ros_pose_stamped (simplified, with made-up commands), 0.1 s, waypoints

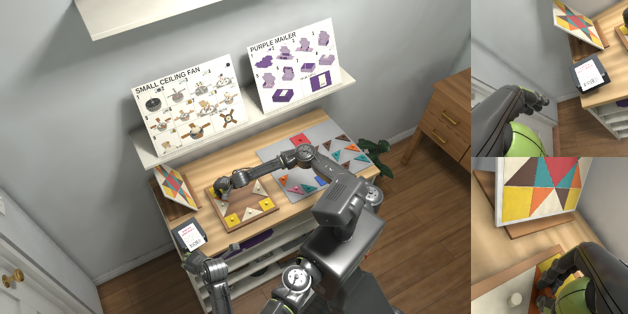R 609 41 857, -1 3 -100, 98 20 0, 6, tips 15 35 125, 24 55 126, 6 57 125, -10 42 58, -21 41 53. L 310 400 1124, -1 -1 -100, -100 0 1, 96, tips 15 12 123, 21 -106 124, 4 -106 125, -13 -107 122, -28 -104 102. Base. Camera -173 638 2400, 46 -41 -79, -72 -70 -5
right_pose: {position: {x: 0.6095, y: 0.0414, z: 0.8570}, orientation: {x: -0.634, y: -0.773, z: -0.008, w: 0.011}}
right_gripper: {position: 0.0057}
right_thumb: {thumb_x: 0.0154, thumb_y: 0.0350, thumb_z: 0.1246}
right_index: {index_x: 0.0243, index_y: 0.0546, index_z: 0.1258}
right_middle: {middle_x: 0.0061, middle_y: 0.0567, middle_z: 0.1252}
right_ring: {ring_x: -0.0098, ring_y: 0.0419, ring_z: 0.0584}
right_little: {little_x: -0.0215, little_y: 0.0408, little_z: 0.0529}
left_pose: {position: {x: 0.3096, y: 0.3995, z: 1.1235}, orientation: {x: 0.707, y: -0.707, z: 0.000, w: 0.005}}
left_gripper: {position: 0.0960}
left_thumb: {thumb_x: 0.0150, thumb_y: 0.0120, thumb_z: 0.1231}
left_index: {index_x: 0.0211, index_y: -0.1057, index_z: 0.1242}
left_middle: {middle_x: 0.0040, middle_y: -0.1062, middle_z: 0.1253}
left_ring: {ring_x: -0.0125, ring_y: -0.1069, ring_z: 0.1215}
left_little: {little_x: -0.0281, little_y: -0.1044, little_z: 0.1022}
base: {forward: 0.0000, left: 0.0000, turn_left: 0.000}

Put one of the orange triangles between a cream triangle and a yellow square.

right_pose: {position: {x: 0.6091, y: 0.0410, z: 0.8575}, orientation: {x: -0.634, y: -0.773, z: -0.008, w: 0.011}}
right_gripper: {position: 0.0084}
right_thumb: {thumb_x: 0.0154, thumb_y: 0.0329, thumb_z: 0.1247}
right_index: {index_x: 0.0244, index_y: 0.0568, index_z: 0.1259}
right_middle: {middle_x: 0.0061, middle_y: 0.0589, middle_z: 0.1253}
right_ring: {ring_x: -0.0100, ring_y: 0.0403, ring_z: 0.0592}
right_little: {little_x: -0.0212, little_y: 0.0408, little_z: 0.0529}
left_pose: {position: {x: 0.3093, y: 0.3989, z: 1.1238}, orientation: {x: 0.707, y: -0.707, z: 0.000, w: 0.001}}
base: {forward: -0.0001, left: -0.0004, turn_left: 0.000}
